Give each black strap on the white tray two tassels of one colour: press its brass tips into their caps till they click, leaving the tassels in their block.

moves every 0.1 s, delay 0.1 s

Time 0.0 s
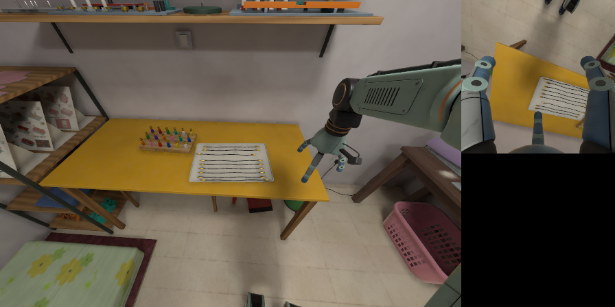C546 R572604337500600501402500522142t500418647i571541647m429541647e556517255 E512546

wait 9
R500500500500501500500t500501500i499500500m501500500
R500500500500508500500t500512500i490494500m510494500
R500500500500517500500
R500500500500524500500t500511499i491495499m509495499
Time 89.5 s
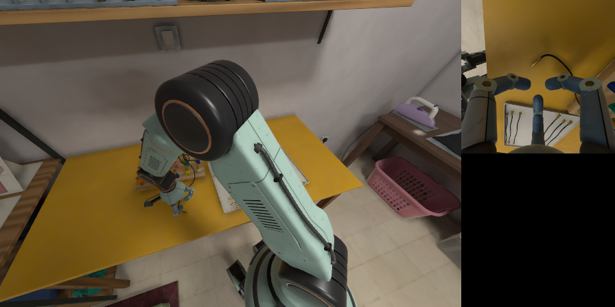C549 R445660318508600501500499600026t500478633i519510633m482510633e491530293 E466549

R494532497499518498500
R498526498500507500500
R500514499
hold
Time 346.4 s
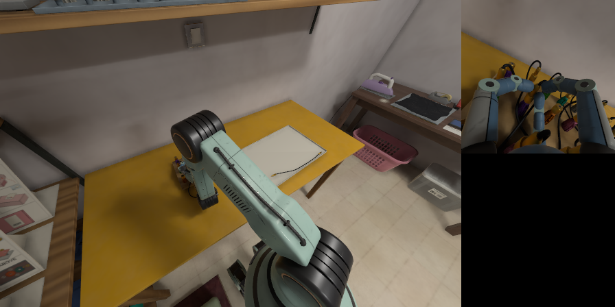C549 R445654375454505589589500546022t500480632i516509632m485510632e479564319 E466549

Rt500498501i502501501m496501501
Rt500501500m500499500
hold
hold
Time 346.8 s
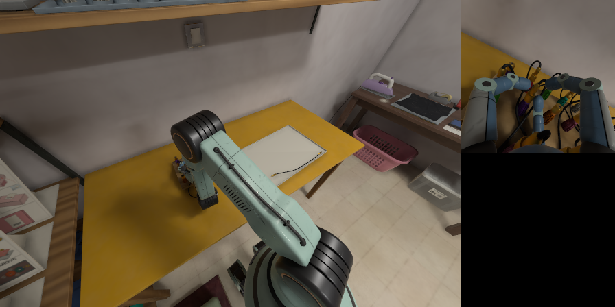C549 R445654375454505589589500546027t500479633i518510633m481511632e479564319 E466549

R501491497
R503478494
R504462492
R505452491500500499500
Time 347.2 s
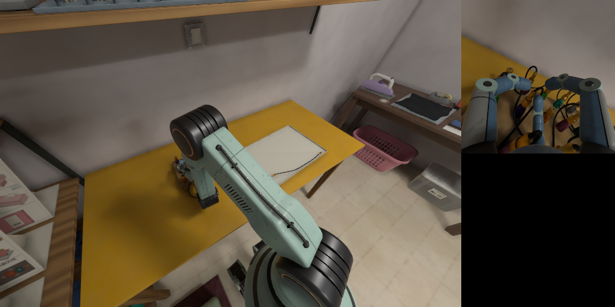C549 R446645373454505589589500546026t500479633i518510633m482511632e482555315 E466549

R508450486496496490500
R512455479490490479500
R516468474488486473500
R517481472488483470500
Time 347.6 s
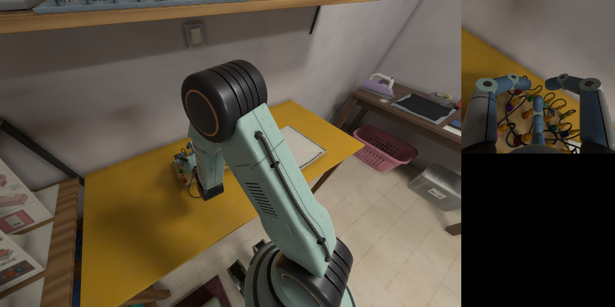C549 R449628366449523583583487555026t500479633i518510633m482511632e495533304 E466549

R516491473490481468500
R515496474491479467500
R515500475492477467500
R514502477493476468500
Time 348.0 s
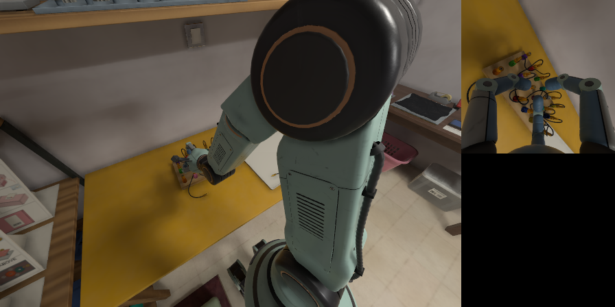C549 R456625353447559562551464578026t500479633i518510633m482511632e518514286 E466549

R511505480493476469500
R509509482492477470500
R508512485492478471500
R506514487491478473500
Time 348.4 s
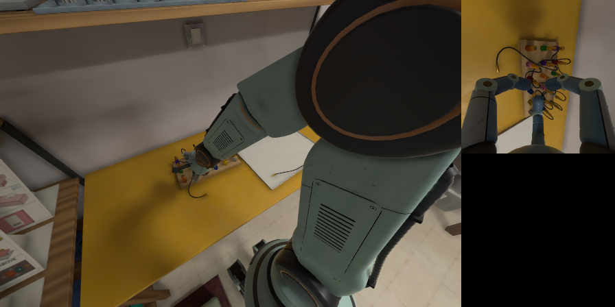C549 R462629344463585538502460592026t500479633i518510633m482510632e526511279 E466549

R504517490490479474500
R502521492490479474500
R501525494489480475500
R501528495488482476500
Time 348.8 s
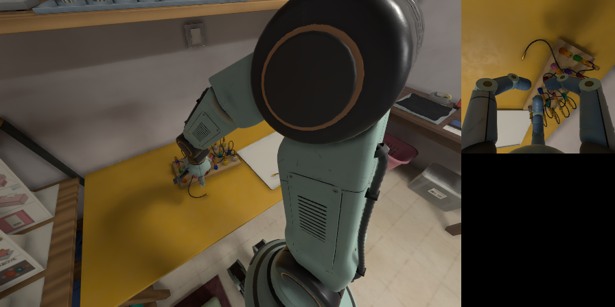C549 R464637339490598517460481590026t500479633i518510633m482511632e518514285 E466549

R501528496492487483500
R500524498496494492500
R501515499
hold
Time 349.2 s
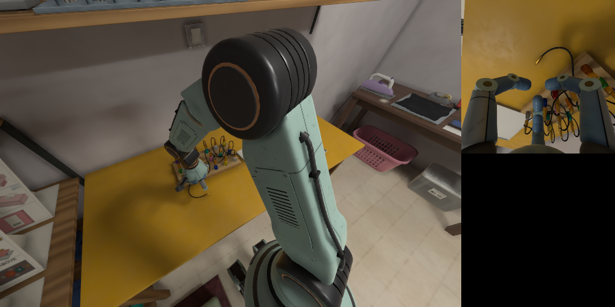C549 R465648337509599506444500583026t500479633i518510633m482511632e505523295 E466549

R500501500
hold
hold
R499507501
R499516501500502499500
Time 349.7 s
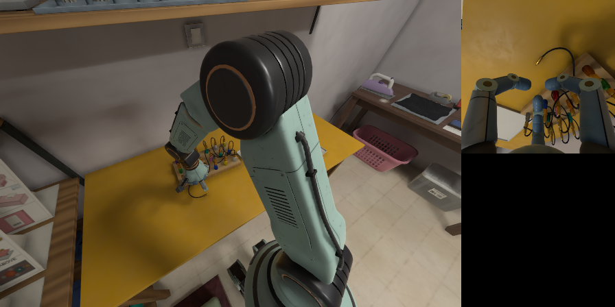C549 R465649337509599506445500583026t500479633i518510633m482511632e505523295 E466549

R499525501500505499500
R499533501501507500500
R499536501501507501500
R499534500500506501500
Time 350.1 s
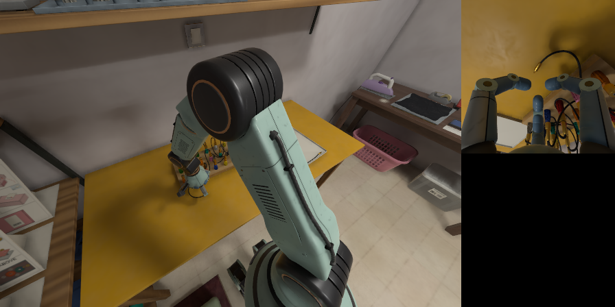C549 R465661337510599506451500587026t500479633i518510633m482511632e499528300 E466549

R500528500500504500500
R500522500
R500514500
hold
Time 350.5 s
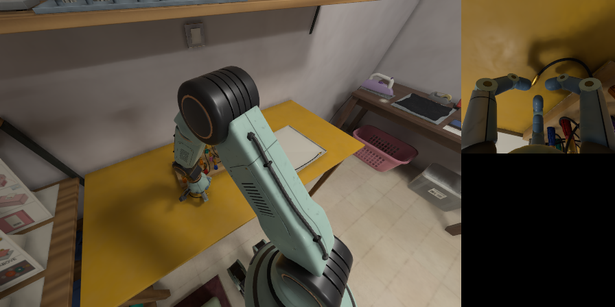C549 R465673337511599505456500590026t500479633i518510633m482511632e492536306 E466549

hold
R501504499500497501500t500502500i498499500m502499500
R502509499499495501500t500502499i497498498m502499499
R502510500t500507496i491495494m509495495
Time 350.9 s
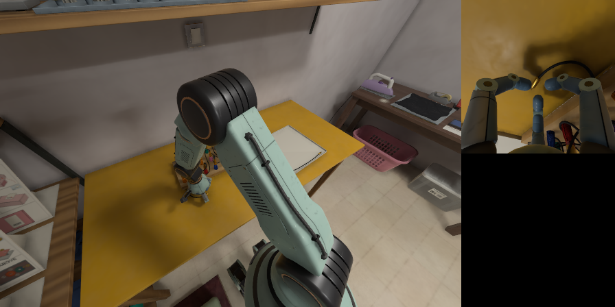C549 R465675337510599505452500588023t500481633i517510633m483510632e492537307 E466549

R501510500t500502499i497498498m503498499
R500508500t500506497i491495495m509495495
R500505500t500500501i500500501m500500501
R500502500t500501500i498499500m502499500
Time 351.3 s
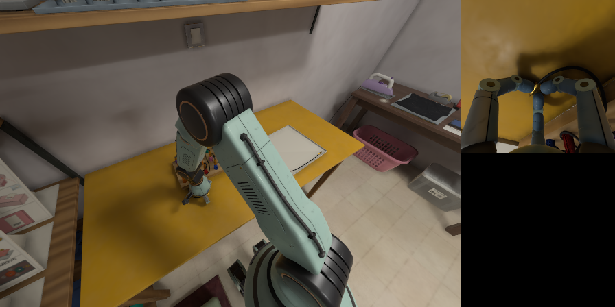C549 R465679337509599505452500588010t500485630i510506629m489506629e491539309 E466549

Rt500502500i499498501m501499501
Rt500503499i497498499m502498499
Rt500501500i499499500m500499500
Rm500499500
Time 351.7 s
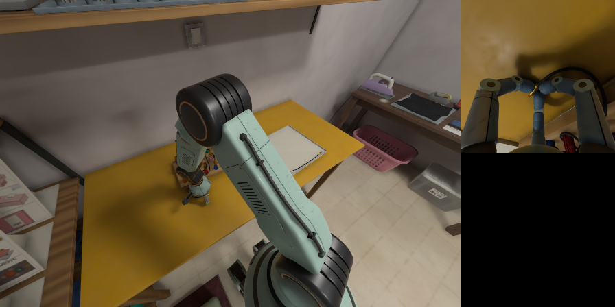C549 R465679337509599505452500588010t500485631i510506630m490507630e490540309 E466549

R500501500t500504498i495497497m504496497
R500502500t500505498i494496496m505496497
Rt500506497i493496495m506495496
R500502501t500507497i493495495
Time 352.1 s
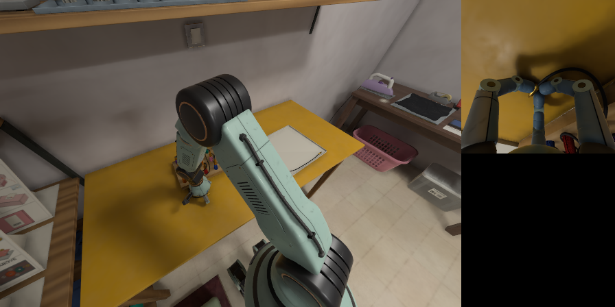C549 R465679337509599505452500588007t500486631i508506630m493507629e490540309 E466549

Rt500508497i493494495m505494497
R500502500t500508496m504493496
Rt500509496i494493494
Rt500509495i493492493m505492495
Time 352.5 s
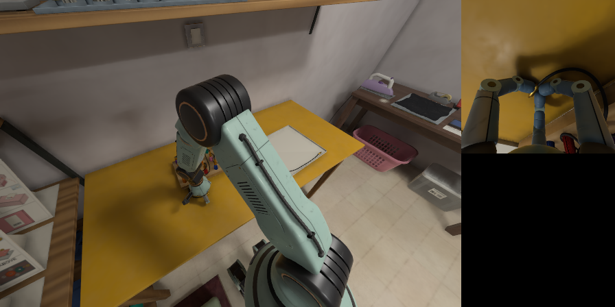C549 R465679337509599505452500588006t500486631i507506630m494507629e490540309 E466549

Rt500510495
Rt500510494i492491492m506491494
hold
Rt500511494i491491491m507490493
Rt500512493i491490490m507490492
hold
Ri490489490m508489492
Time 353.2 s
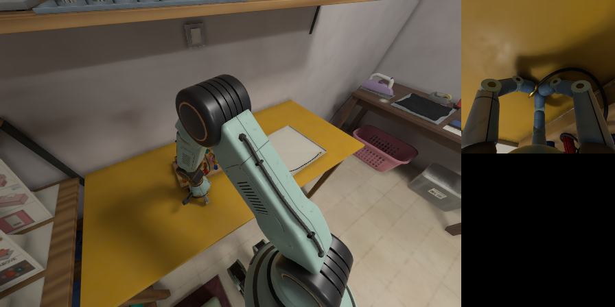C549 R465679337509599505452500588005t500486631i507506630m494507629e490540309 E466549

hold
R500498500
R500490500
R500480500501500501500t500510494i492490490m505490492
R501468500503502504500t500508496i495492493m502491495
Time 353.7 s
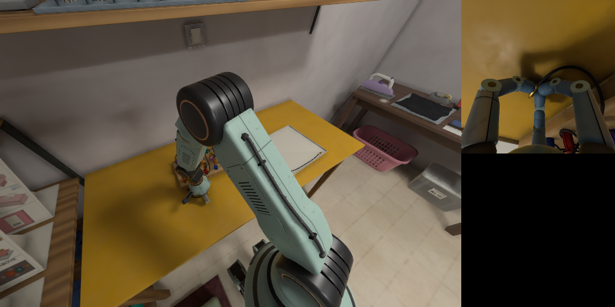C549 R465675337509599506452499588004t500486631i507506630m495506630e493537307 E466549

R501459500505505508500
R502451499506509513500
R502447499508512517500t500509495
R502445499509514519500t500510494i495491492
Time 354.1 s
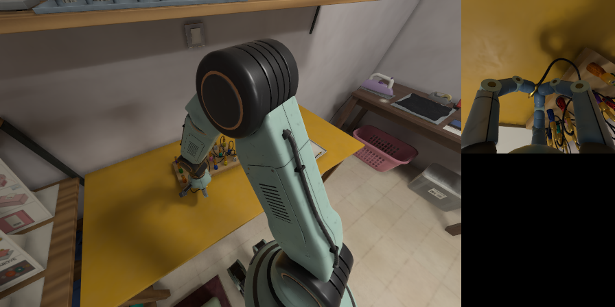C549 R465657337495599513462486591005t500486631i507506630m494506630e503525299 E466549

R501445499509515521500t500509495i495491493m501491495
R501446499510516523500t500510494i494490491m503490494
R501446500510517525500t500512493i492490490m504489493
R496446505510517527500t500512492i491489488m506488491
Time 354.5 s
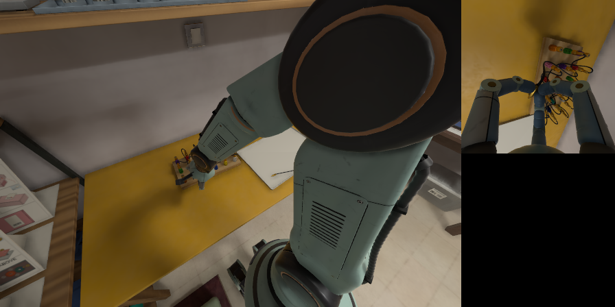C549 R465629338465587535498462592005t500486631i507505630m494506630e528510276 E466549

R490447511510517528500t500508496i495491493m502490495
R483449518509517529500t500509495i494490491m503490494
R478451524509517530500t500510494i493489490m504489493
R472457530507517530500t500512492i491489488m506488491
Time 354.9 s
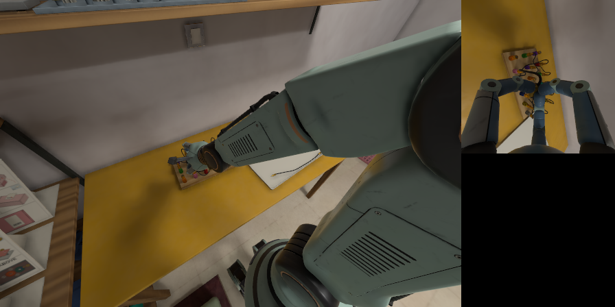C549 R459608344446564555534457583005t500486631i507505630m494506630e537508267 E466549

R467466535505516530500t500512493
R462477541505516528500
R459488545504515525500m505488491
R458504545503514522500
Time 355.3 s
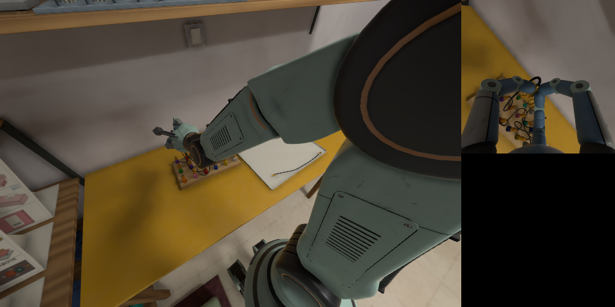C549 R445594361441534573569473568004t500486631i507505630m494506630e530509274 E466549

R458519543503513520500
R465536536502512516500
R473551528501512512500
R480560519500511509500
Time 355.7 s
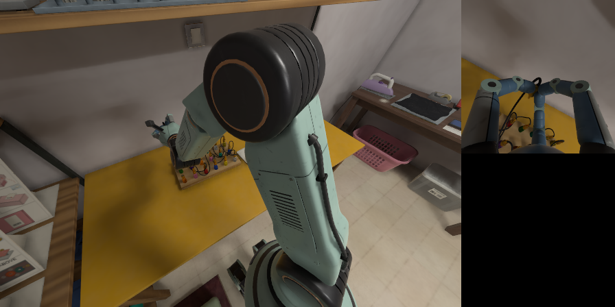C549 R430603379450517585585493552004t500486631i506505630m494506630e507521292 E466549

R486563512500509506500
R491562506500507503500
R495556503500505501500t500511494i492488489m504487492
R498543501t500510495i494489490m502488493
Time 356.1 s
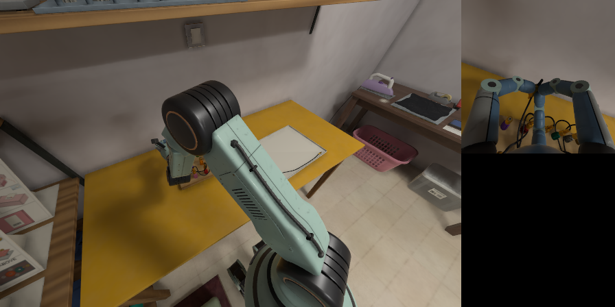C549 R425629384460514591592500540004t500486631i506505630m494506630e486541305 E466549

R499531500t500507497i497490493m500490496
R500516500
hold
R500501500499500500500t500509496
